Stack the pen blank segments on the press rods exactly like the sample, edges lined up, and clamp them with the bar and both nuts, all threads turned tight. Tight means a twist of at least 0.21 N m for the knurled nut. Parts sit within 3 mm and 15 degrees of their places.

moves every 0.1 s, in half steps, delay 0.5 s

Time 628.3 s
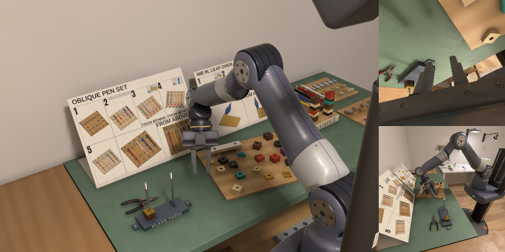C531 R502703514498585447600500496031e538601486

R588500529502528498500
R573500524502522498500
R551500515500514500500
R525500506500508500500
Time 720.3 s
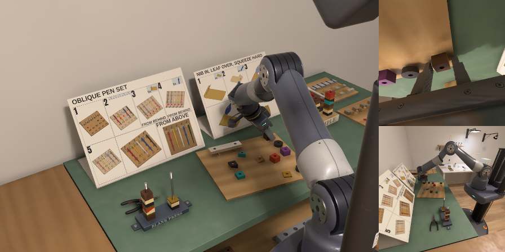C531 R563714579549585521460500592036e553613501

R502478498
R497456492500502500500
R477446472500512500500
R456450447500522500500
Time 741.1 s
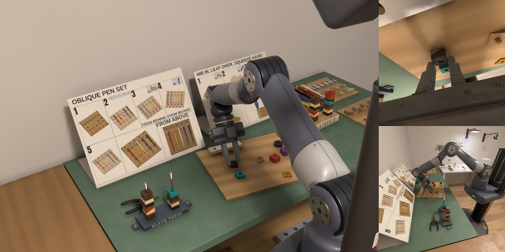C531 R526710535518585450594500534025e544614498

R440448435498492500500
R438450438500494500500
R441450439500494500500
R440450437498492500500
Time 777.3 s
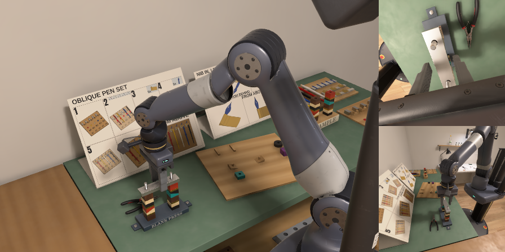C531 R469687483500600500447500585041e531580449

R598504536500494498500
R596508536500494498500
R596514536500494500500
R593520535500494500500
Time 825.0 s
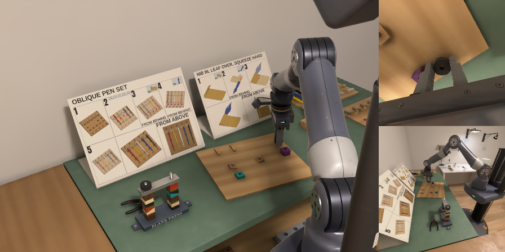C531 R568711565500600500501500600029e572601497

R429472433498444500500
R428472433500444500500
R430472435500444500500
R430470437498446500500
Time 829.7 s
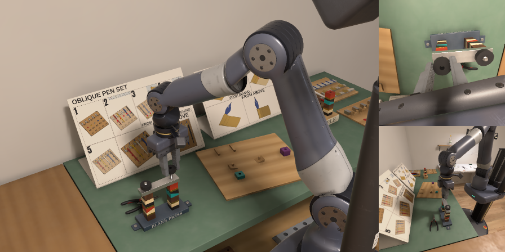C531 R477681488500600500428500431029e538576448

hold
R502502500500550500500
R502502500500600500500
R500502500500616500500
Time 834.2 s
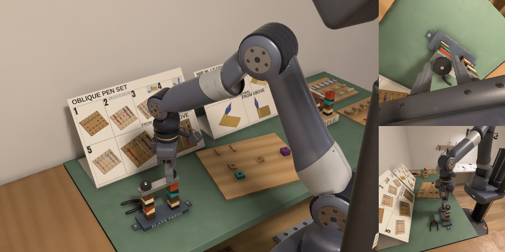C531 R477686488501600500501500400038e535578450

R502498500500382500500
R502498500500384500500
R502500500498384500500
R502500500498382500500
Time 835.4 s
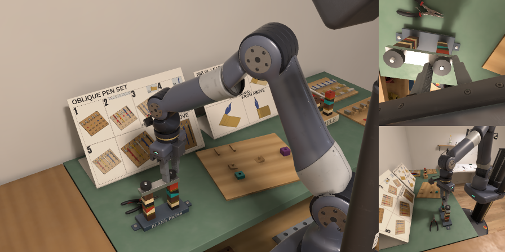C531 R477686488500600500532500595038e536578450

R502500500500384500500
R502498500500384500500
R504498499500384500500
R502498500500382500500
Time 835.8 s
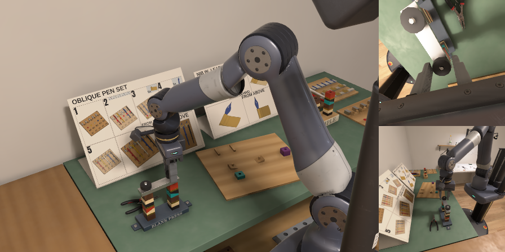C531 R477686488500600500455500589038e536578450

R502500500500382500500
R502500500500390500462
R502498500500432500500
R502498500500476500500
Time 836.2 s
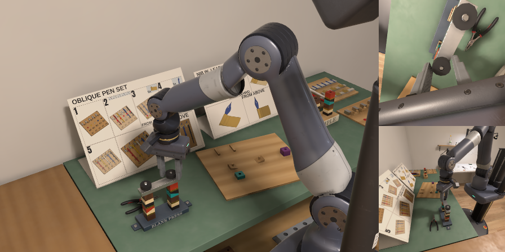C531 R477686488500600500402500522038e535578450

hold
R502498500500508500500
R502498500500550500500
R502498500500596500500
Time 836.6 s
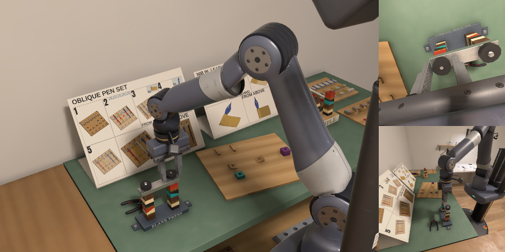C531 R477686488500600500425500434033e535578450

R502498500500614500500
R502498500500616500500
R502498500502618500500
R502498500502616500500
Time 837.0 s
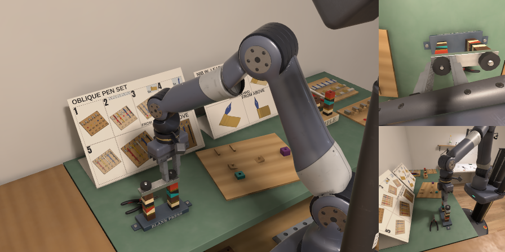C531 R477686488500600500423500437030e535578450

R502498500500618502500
R502498500500616502500
R502498500500618500500
R502498500500618500500
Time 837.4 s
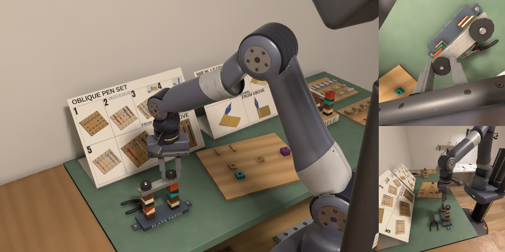C531 R477686488500600500400500506030e535578450

R502498500502618500500
R502498500502618500500
R502498500502618500500
R502498500502616502500
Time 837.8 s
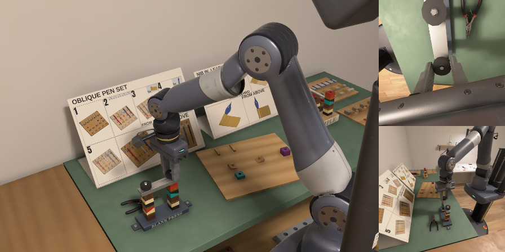C531 R477686488500600500452500588030e535578450

R502498500502616502500
R502498500502616500500
R502498500500618500500
R502498500500618500500
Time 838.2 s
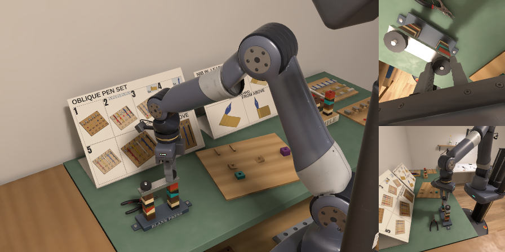C531 R477686488501600500528500596030e535578450

R502498500502618500500
R502498500502620500500
R502498500500616500500
R502498500500618500500
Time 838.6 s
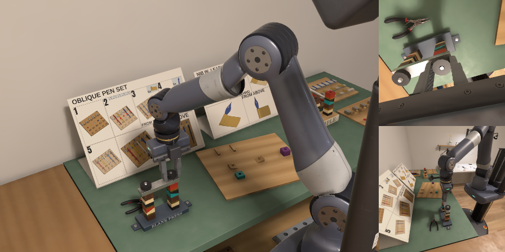C531 R477686488500600500596500528030e536578450

R502498500500618500500
R502498500500618500500
R502498500502616500500
R502498500502608500500
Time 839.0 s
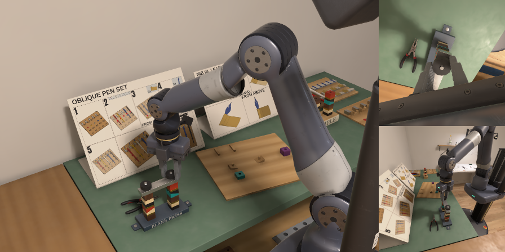C531 R477686488500600500581500442030e535578450

R502498500502568500500
R502498500500524502500
hold
hold
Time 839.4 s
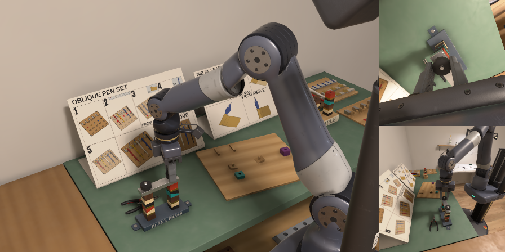C531 R477686488500600500506500400030e535578450

R502498500502500500510
R502498500502500500507
hold
hold
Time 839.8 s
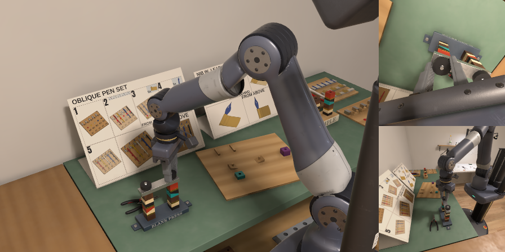C531 R477686488500600500465500406030e535578450

R502500500500490500500
R502498500498450500500
R502496500498406500500
R502496502500386500500
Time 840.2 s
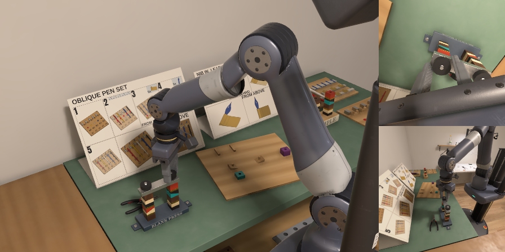C531 R477686488500600500464500407037e535578450

R502498500500384500500
R502500500500382500500
R502500500500382500500
R502498500500382500500
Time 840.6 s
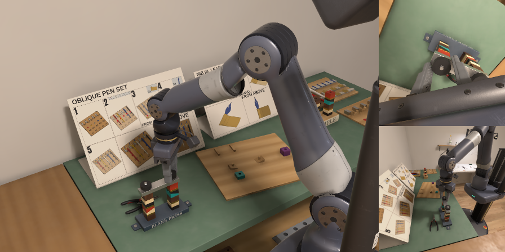C531 R477686488500600500481500402037e535578450

R502498500500382500500
R502498500500384500500
R502498500498384498500
R502498500498384498500
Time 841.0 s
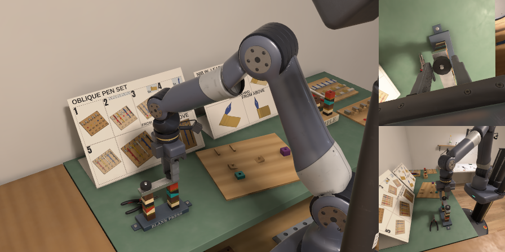C531 R477686488500600500563500422037e536578450

R502500502500384500500
R504500499500382500500
R502498500500382500500
R502498500500384500500
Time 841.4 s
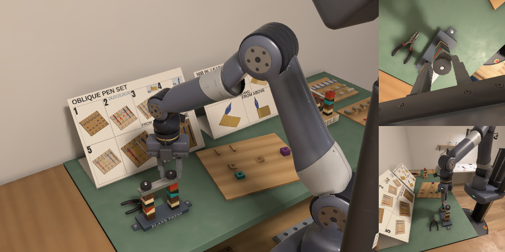C531 R477686488500600500600500501037e536578450

R502498500500382500500
R502500500500382500500
R502500500500384500500
R502498500500384500500
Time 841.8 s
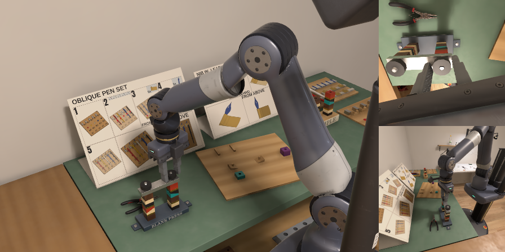C531 R477686488500600500552500585037e536578450

R502498500500382500500
R502498500500382498500
R502498500500384498500
R502498500500384500500
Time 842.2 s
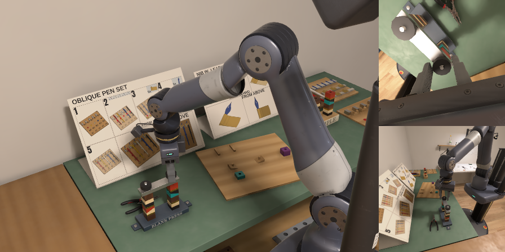C531 R477686488500600500466500594037e536578450

R502500500498384500500
R502500502498382500500
R502498502500390500462
R502498500500434500500
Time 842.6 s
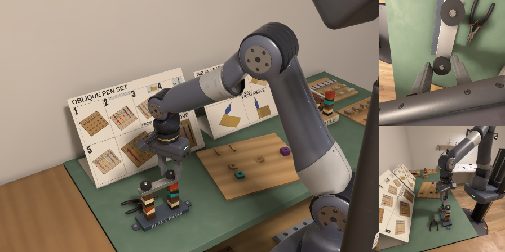C531 R477686488500600500410500543037e536578450

R504498497500478500500
hold
R504498499500508500500
R504500499500550500500
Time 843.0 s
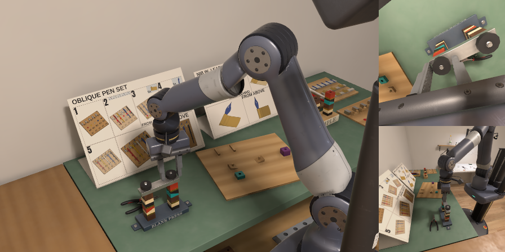C531 R477686488500600500410500455037e535578450

R504500499500594500500
R504500497500614500500
R502500498500618500500
R502500498500618500500
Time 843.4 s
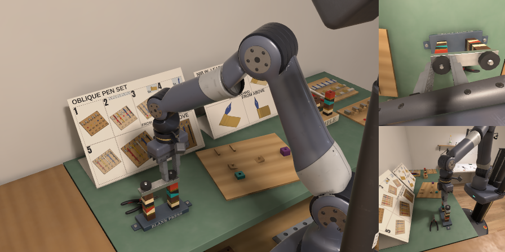C531 R477686488500600500427500431031e536578450

R502500498502616500500
R502500498502618500500
R500500498500618502500
R500500498500618502500
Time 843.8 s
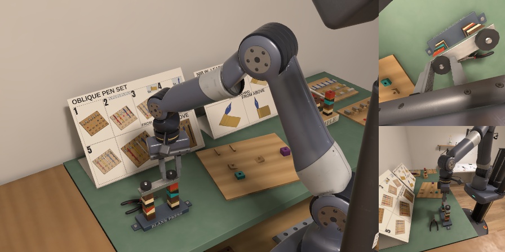C531 R477686489500600500401500483031e535578450

R500500500500616502500
R500500500502616502500
R500500500502618502500
R500500500502618502500
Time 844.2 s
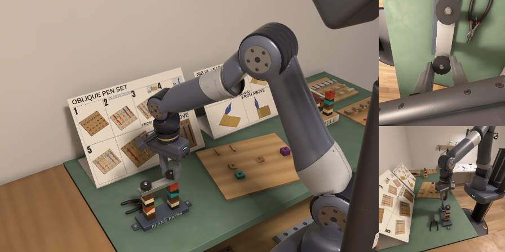C531 R477686488501600500426500567031e535578450

R500500500502618500500
R500500502500616500500
R500500502502618500500
R500500502502618500500
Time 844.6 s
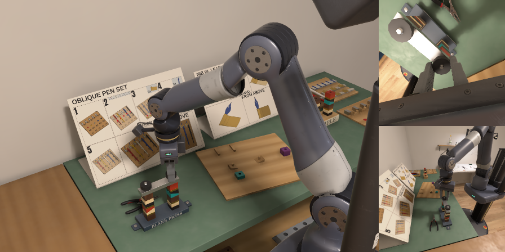C531 R478686488500600500517500599031e536578450

R500500502502616500500
R500500502502618500500
R502500502502618500500
R502500502502616500500
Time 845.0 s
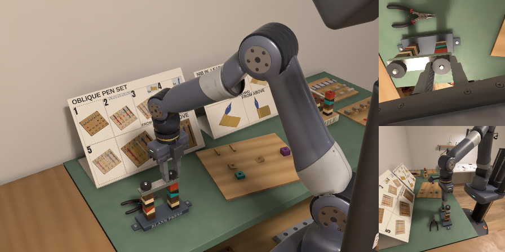C531 R477686488500600500581500558031e535578450

R502500502502618500500
R502500502502616500500
R502500502502618502500
R504500501502618502500
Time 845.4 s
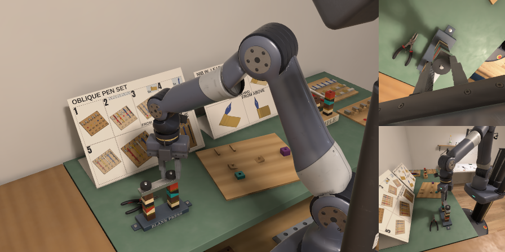C531 R477686488500600500592500461031e535578450

R504500501502610500500
R504500501502568500500
R504498499502524500500
hold
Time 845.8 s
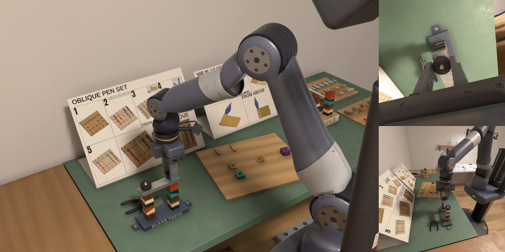C531 R477686488500600500538499408031e535578450

hold
R504498499500498500510
R504498499500498500507
hold
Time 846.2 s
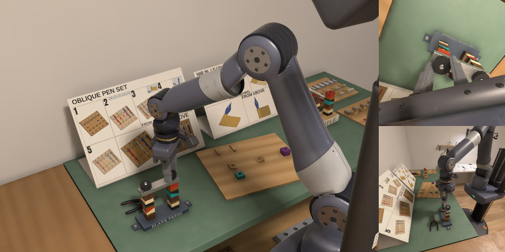C531 R477686488500600500466500406031e535578450

hold
R502500500500492500500
R502498500500450500500
R502496500500406500500
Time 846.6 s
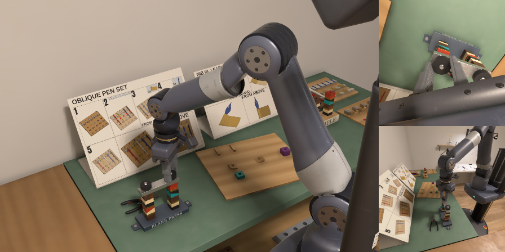C531 R477686488500600500464500407033e536578450

R500496500500386500500
R502498500500382500500
R502500500500382500500
R502498500500384500500
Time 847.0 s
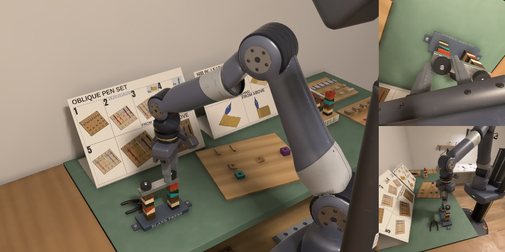C531 R477686488500600500467500406038e536578450

R502498500500384500500
R502498500500382500500
R502500500498382500500
R502500502498384500500
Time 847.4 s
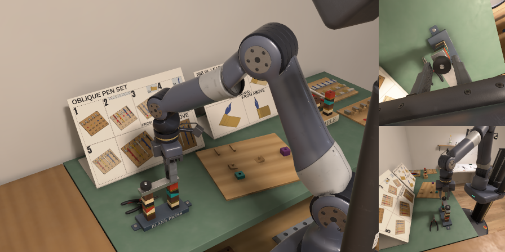C531 R477686488500600500554500416038e536578450

R502498502500382500500
R502498500500382500500
R502498500500384500500
R502500500500382500500
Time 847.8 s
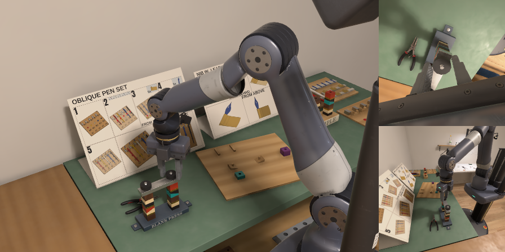C531 R477686488500600500598500479038e536578450

R502500500500382500500
R502498500500382500500
R502498500500384500500
R502498500500384500500
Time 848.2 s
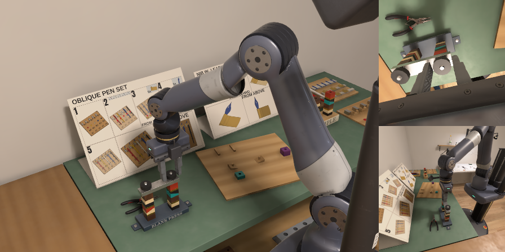C531 R477686488500600500570500571038e536578450

R502500500500382500500
R502500500500382500500
R502498500500382500500
R502498500500382500500
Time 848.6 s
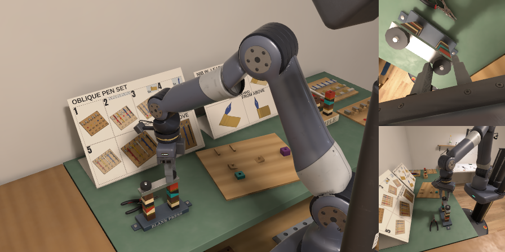C531 R477686488500600500488500599038e536578450

R502498500500382500500
R504498499500382500500
R502498500500382500500
R502500500500392500462
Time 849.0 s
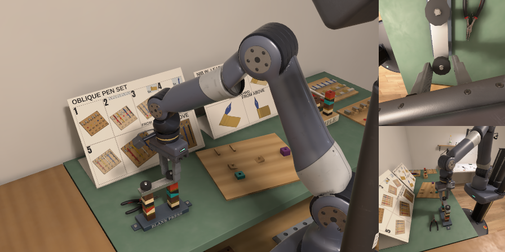C531 R477686488500600500415500553038e535578450

R502500500500434500500
R502498500500478500500
R502498500
R502498500500508500500
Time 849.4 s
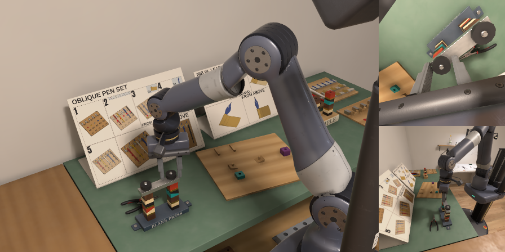C531 R477686488500600500406500466038e536578450

R502498500500550500500
R502498500500594500500
R502498500500612500500
R502498500502616500500
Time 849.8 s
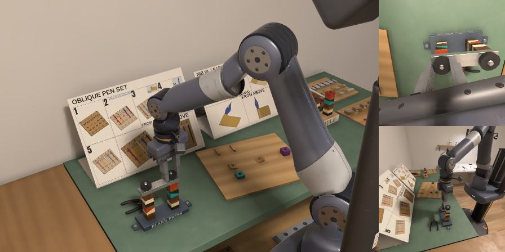C531 R477686488500600500427500431029e535578450

R502498500502618500500
R502498500502618500500
R502498500502616500500
R502498500502616500500
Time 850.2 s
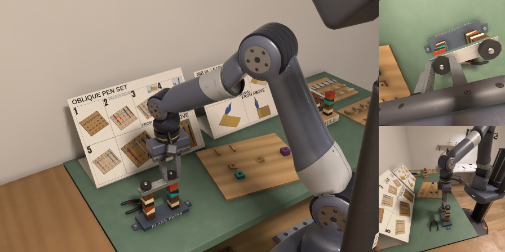C531 R477686488500600500404500473029e535578450

R502498500502616502500
R502498500502620502500
R500498500502618500500
R500498500502616500500
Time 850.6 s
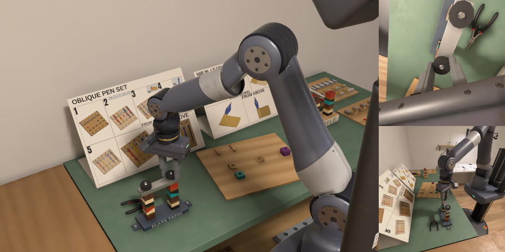C531 R477686488500600500413500549029e535578450

R500498500502618500500
R500498500502618500500
R502498502502616500500
R502498502502618500500
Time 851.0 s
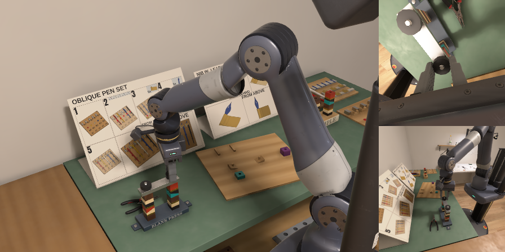C531 R477686488500600499495501600029e535578450

R502498502502618500500
R502498502502618500500
R502498502502616500500
R502498502502618500500
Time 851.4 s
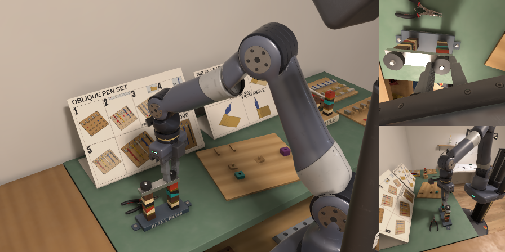C531 R477686488500600499575501567029e535578450

R502498502502618498500
R502498502502618498500
R502498500502618500500
R502498500502618500500
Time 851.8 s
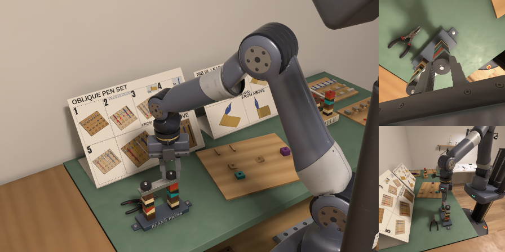C531 R477686488500600499599500483029e536578450

R502498500502616500500
R502498502502610500500
R502498500502570500500
hold
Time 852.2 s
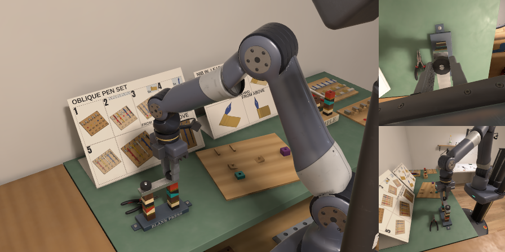C531 R477686488500600500558500419029e535578450

hold
hold
R502498500500500500510
R502498500500500500509
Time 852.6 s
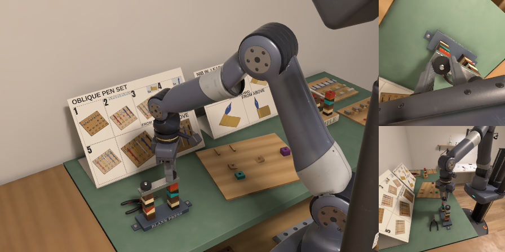C531 R477686488500600500469500405029e535578450

hold
hold
R502498500502474500500
R502498500500426500500
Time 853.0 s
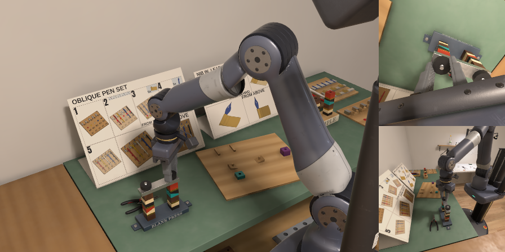C531 R477686488500600500465500406029e536578450

R502498500500394500500
R502498502500384500500
R502498500500382500500
R502498500500382500500
